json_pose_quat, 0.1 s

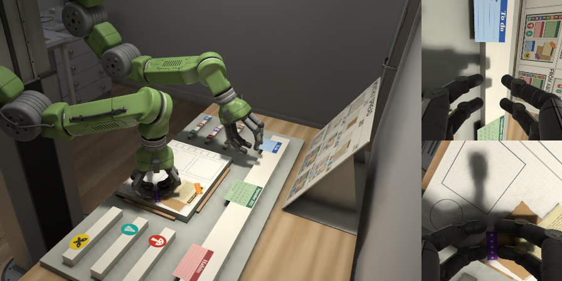R 449 -59 32, 0 0 -100, 78 62 0, 8, tips 19 -13 130, 18 11 130, -18 13 130, -18 -13 130. L 613 203 87, 58 0 -82, 82 1 58, 23, tips 19 20 147, 18 -19 147, -18 -19 147, -18 20 147. Base. Camera 868 -663 657, -35 77 -53, 90 43 5
{"right": {"position": [0.449, -0.059, 0.032], "rotation": [0.002, 0.435, 0.900, 0.002], "gripper": 0.008, "thumb": [0.019, -0.013, 0.130], "index": [0.018, 0.011, 0.130], "middle": [-0.018, 0.013, 0.130], "ring": [-0.018, -0.013, 0.130]}, "left": {"position": [0.613, 0.203, 0.087], "rotation": [0.213, 0.671, 0.677, 0.214], "gripper": 0.023, "thumb": [0.019, 0.020, 0.147], "index": [0.018, -0.019, 0.147], "middle": [-0.018, -0.019, 0.147], "ring": [-0.018, 0.020, 0.147]}, "base": [0.000, 0.000, 0.000]}

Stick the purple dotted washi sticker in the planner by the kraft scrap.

{"right": {"gripper": 0.016, "thumb": [0.019, -0.015, 0.130], "index": [0.018, 0.015, 0.130], "middle": [-0.018, 0.015, 0.130], "ring": [-0.018, -0.016, 0.131]}, "left": {"index": [0.018, -0.020, 0.147], "middle": [-0.018, -0.020, 0.147], "ring": [-0.018, 0.019, 0.147]}}
